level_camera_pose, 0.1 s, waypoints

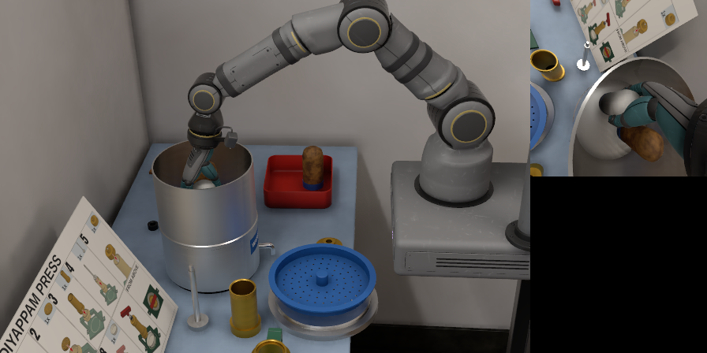R -138 841 1294, 45 89 13, -85 47 -24, 51, tips 11 34 105, 20 98 101, 5 97 104. Base. Camera 1780, -3 53 85, 100 5 0
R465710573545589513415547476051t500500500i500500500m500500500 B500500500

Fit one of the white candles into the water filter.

R466710571547588496413547510036t502524490i499491504m501485503 B500501500
